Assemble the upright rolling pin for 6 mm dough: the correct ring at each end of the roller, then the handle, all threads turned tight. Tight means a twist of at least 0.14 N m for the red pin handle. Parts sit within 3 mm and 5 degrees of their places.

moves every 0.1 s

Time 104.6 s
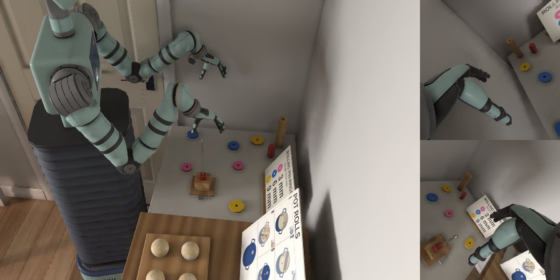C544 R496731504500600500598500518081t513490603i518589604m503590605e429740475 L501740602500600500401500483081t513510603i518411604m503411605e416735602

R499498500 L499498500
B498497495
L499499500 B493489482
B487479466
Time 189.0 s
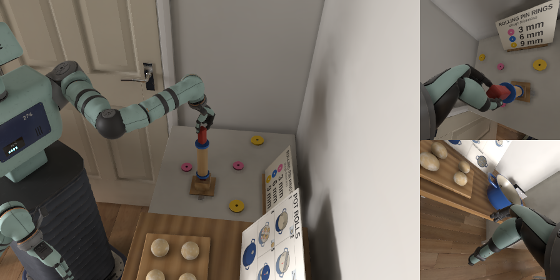C544 R393756384500600500581500442081t513490603i518589604m503590605e322764400 L492736511472594480424466444014t513481604i515446605m506464557e425690466

L501499498499556500500e507496506
L500499498500556500500m500500497
L498498497500556501500
L498498497500556501500
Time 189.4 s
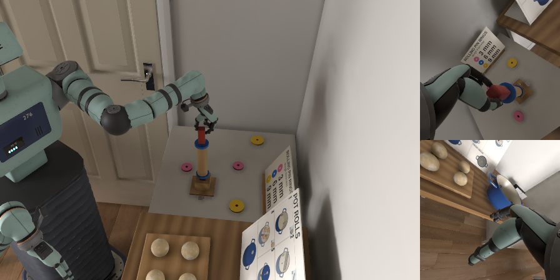C544 R393756384500600500581500442081t513490603i518589604m503590605e322764400 L492736511467594508408466521014t513481604i515446605m506464554e428689469

L498499498499556500500
L496499498499556501500t502481495m500499499
L495499498500556501500
L495499499500556501500
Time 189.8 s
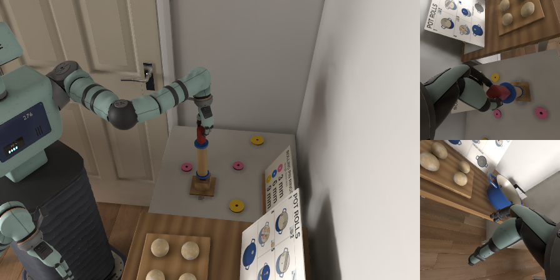C544 R393756384500600500581500442081t513490603i518589604m503590605e322764400 L491736510485594530457466584015t513481604i515446605m506463553e433687474

L495498500500556501500
L496499501500556500500
L496499501500554500500
L496498501500546500500
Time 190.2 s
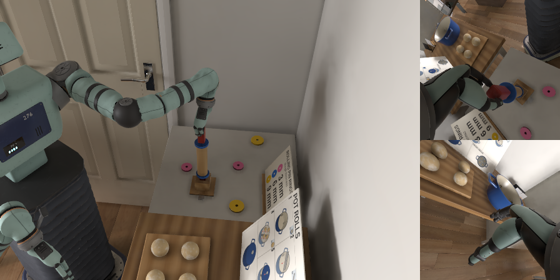C544 R393756384500600500581500442081t513490603i518589604m503590605e322764400 L491736510512594532533466588015t513481604i515446605m506463553e436688477

L496498502500535500500
L498499502501519500500
L499499501501506500500
Lt503481495i501518494
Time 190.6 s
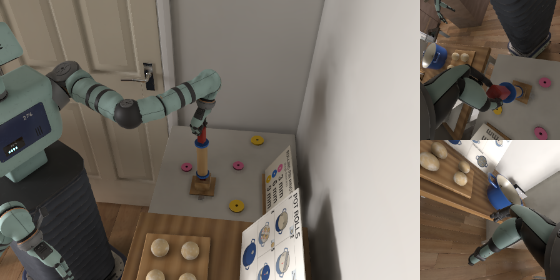C544 R393756384500600500581500442081t513490603i518589604m503590605e322764400 L491736510520594528554466577015t513481604i515446605m506463553e436690477

hold
Lt503485497i501514496
L499498500500499500500t500495499i501505499
Lt499501500i501500500
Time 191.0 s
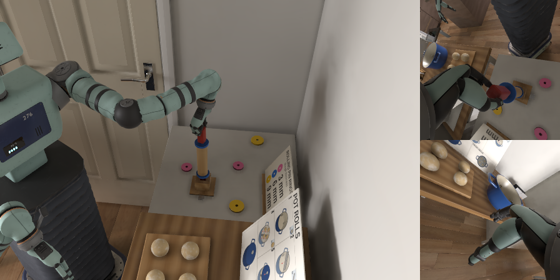C544 R393756384500600500581500442081t513490603i518589604m503590605e322764400 L491736510519594528553466578016t514482605i513445606m506463553e436689477

L499499501500499500500t499501500i501499500
L499498501500498500500t500502500i501499500
L499495500500495500500t500502500i501498500
L499491499500490499500t500505500i501493500m500500502
